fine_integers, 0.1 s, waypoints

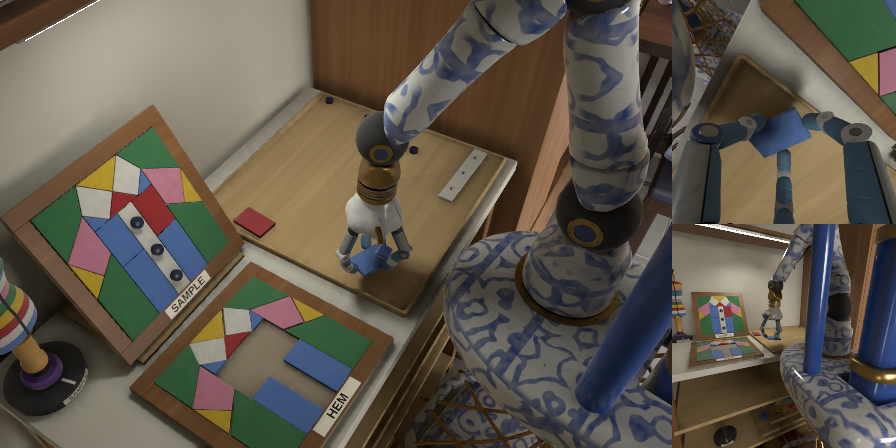R 335 160 62, 2 4 -100, 95 30 3, 49, tips 0 -32 146, 28 16 146, -28 16 146. Base. Camera -59 680 845, 46 -51 -73, -75 -66 -1
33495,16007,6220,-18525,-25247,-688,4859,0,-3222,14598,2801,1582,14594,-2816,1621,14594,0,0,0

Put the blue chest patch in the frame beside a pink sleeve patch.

34254,22448,6099,-21748,-22299,-1047,3445,0,-2682,14460,2105,1180,14391,-2127,1238,14386,32,66,10
